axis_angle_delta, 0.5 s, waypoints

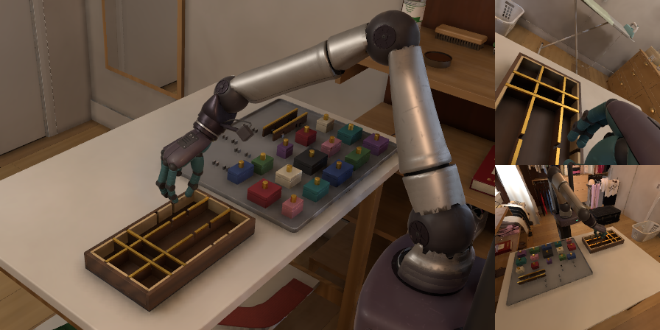R 582 67 103, 2 7 -100, 45 89 7, 22, tips 15 29 124, 24 65 126, 6 65 126, -10 41 64, -21 39 58. Base. Camera -55 990 880, 39 -75 -53, -87 -50 6

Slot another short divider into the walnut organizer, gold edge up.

position: 1.5 -22.1 0.0; rotation: -0.02 0.05 -1.00 29.8; gripper: 2.2; thumb: 0.0 0.0 0.0; index: 0.0 0.0 0.0; middle: 0.0 0.0 0.0; ring: 0.0 0.0 0.2; little: 0.0 0.0 0.2
base: 0.0 0.0 0.0
